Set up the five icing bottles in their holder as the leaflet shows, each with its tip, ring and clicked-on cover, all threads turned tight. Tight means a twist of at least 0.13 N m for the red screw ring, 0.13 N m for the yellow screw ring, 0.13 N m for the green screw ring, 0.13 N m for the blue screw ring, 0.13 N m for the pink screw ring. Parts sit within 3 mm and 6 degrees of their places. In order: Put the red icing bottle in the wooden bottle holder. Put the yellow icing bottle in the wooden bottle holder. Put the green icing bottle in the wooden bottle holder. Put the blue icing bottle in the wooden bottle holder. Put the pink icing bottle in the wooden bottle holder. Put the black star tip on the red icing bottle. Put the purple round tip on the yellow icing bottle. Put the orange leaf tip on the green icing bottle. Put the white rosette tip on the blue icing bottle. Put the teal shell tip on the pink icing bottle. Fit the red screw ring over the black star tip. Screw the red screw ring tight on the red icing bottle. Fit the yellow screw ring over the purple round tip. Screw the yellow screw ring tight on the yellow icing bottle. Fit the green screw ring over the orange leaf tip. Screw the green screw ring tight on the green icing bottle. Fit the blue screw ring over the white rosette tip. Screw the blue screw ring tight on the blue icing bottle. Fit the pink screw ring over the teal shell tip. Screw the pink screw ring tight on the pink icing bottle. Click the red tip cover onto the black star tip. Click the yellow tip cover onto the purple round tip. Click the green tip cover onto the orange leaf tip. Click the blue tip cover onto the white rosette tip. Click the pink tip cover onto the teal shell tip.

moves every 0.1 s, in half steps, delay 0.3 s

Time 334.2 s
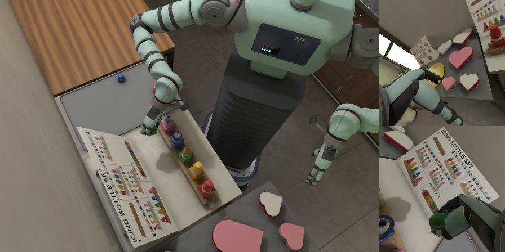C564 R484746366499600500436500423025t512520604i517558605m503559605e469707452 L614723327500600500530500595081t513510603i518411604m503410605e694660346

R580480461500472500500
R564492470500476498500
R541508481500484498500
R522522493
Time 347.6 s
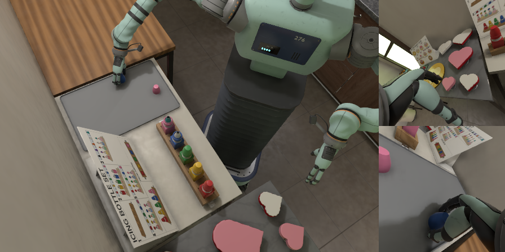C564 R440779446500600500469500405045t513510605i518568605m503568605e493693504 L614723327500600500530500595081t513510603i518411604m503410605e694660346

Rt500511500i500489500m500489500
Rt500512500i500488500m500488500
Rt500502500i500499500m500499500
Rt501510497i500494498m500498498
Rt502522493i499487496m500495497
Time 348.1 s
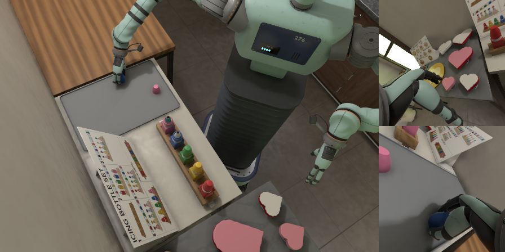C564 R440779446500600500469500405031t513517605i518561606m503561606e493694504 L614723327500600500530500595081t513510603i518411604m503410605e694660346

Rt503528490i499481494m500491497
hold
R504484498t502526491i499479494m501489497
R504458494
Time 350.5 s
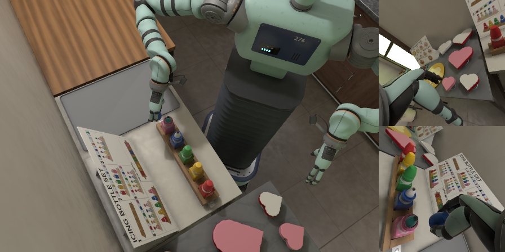C564 R487743380500600500469500405025t513520604i517558605m503558605e471699475 L614723327500600500530500595081t513510603i518411604m503410605e694660346

R548502469
R529518484
R514522495
hold
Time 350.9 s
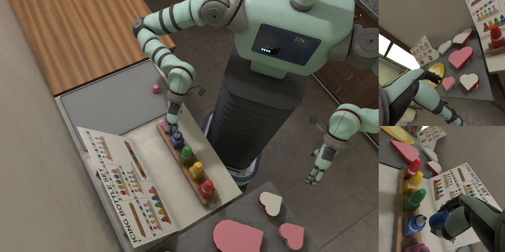C564 R503740368500600500469500405025t512520604i517558605m504558605e471709454 L614723327500600500530500595081t513510603i518411604m503410605e694660346

R500500502
hold
hold
hold
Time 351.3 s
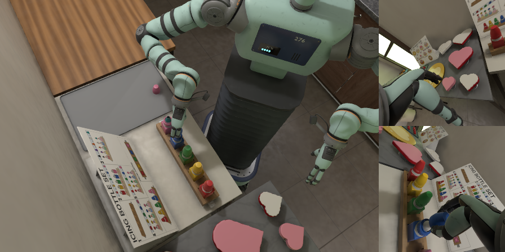C564 R505744366500600500469500405025t512520604i517558605m504558605e474714451 L614723327500600500530500595081t513510603i518411604m503410605e694660346

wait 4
R500498504
hold
hold
hold
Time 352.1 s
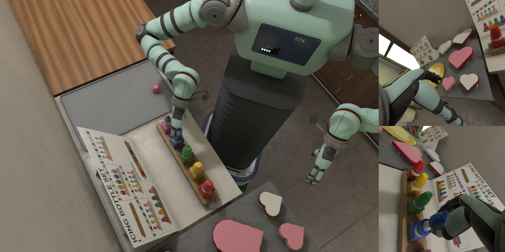C564 R505744366500600500469500405025t512520604i517558605m504558605e474714451 L614723327500600500530500595081t513510603i518411604m503410605e694660346

Rt504527490i500481493m500491497
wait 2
R500510502498500500500
R500524502498500498500
R502526502
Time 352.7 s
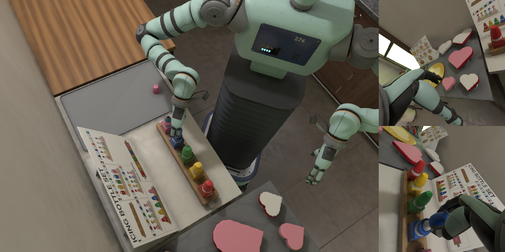C564 R505744367500600500469500405025t512520604i519558605m503558605e474714451 L614723327500600500530500595081t513510603i518411604m503410605e694660346

R502522504
R502516502
R500512502
R500510502
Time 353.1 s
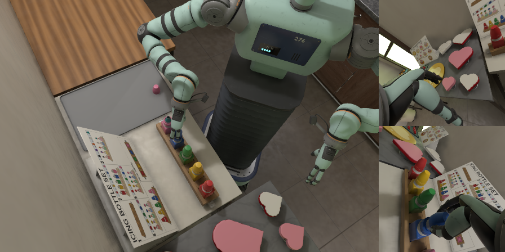C564 R505748367501600500469500405026t512520604i519558605m503558605e475715453 L614723327500600500530500595081t513510603i518411604m503410605e694660346

R500506502
R500502502
hold
hold
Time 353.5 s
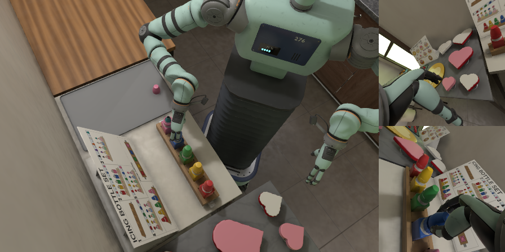C564 R505752367501600499469500405026t512519604i519558605m503558605e476717454 L614723327500600500530500595081t513510603i518411604m503410605e694660346

R502502502
R502508502
R502508502
R500510502
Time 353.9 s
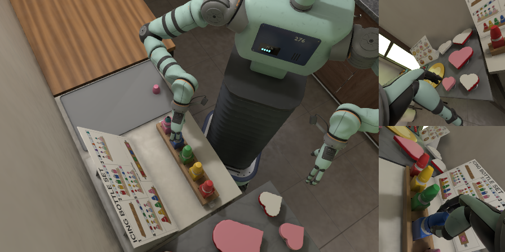C564 R505753367501600499469500405026t513519604i519558605m503558605e476717454 L614723327500600500530500595081t513510603i518411604m503410605e694660346

R500510502
hold
R500504502
R500498502
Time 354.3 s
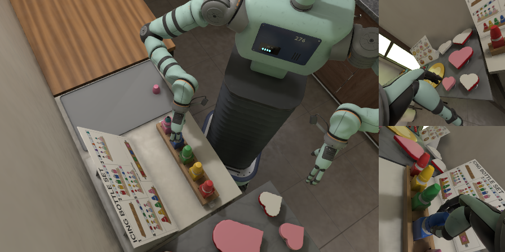C564 R505753367501600499469499405026t512519604i519558605m503558605e477717455 L615723327500600500530500595081t513510603i518411604m503410605e694660346

R500494502t505529490
R502490502
hold
hold
hold
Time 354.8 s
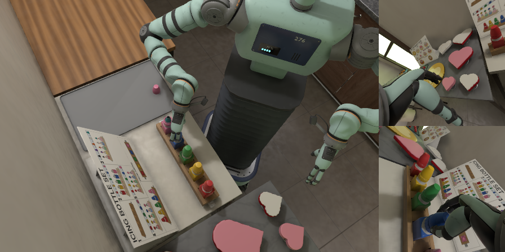C564 R505753367501600500469500405026t513519604i519558605m503558605e477717455 L614723327500600500530500595081t513510603i518411604m503410605e694660346

R500500502
R500502502
hold
hold
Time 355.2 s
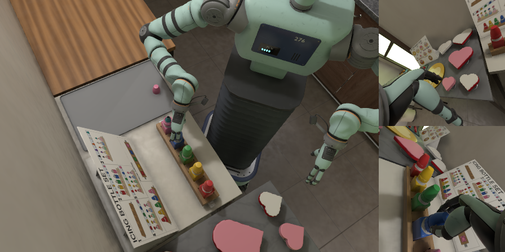C564 R505752367501600499469500405026t514519604i519558605m503558605e477717454 L614723327500600500530500595081t513510603i518411604m503410605e694660346

Rt502522493i498485495m501494498
Rt501508499i499495499m500498500
Rt500499500i500501500m500501500
Rt500499500m500501500
Rt500499500i500501500m500502500
Rt500498500i500502500m500502500
Rt500494500i500505500m500506500
Rt500492500i499509500m500508500
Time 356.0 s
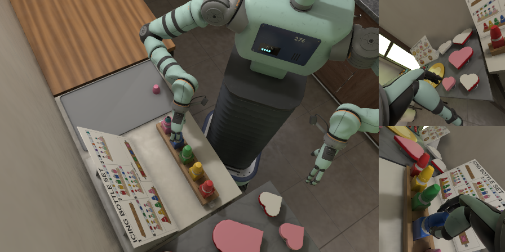C564 R505753367501600499469500405031t513517604i519560605m503560605e477717455 L614723327500600500530500595081t513510603i518411604m503410605e694660346

Rt500495500i499506500
R500498500m501503500
R500494500i499500500
R500470502t500501500
